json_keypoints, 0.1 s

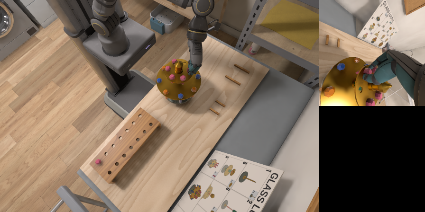R 510 14 207, -20 -17 -97, 67 -74 -1, 11, tips 14 23 104, 13 54 106, 6 38 53. Base. Camera 705 -328 804, -30 24 -92, 77 63 -8
{"arm": {"points": [534.0, 34.2, 323.2, 499.9, 25.2, 207.5, 520.3, 2.5, 207.2], "thumb": [14.1, 22.9, 104.3], "index": [12.6, 54.3, 105.7], "middle": [5.6, 37.7, 52.7]}, "base": [0.0, 0.0, 0.000]}

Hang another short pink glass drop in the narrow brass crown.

{"arm": {"points": [537.1, 36.3, 337.6, 502.5, 27.8, 221.9, 523.9, 4.0, 221.7], "thumb": [14.1, 22.1, 104.2], "index": [12.6, 55.2, 105.6], "middle": [5.6, 37.8, 52.7]}, "base": [0.0, 0.1, 0.000]}
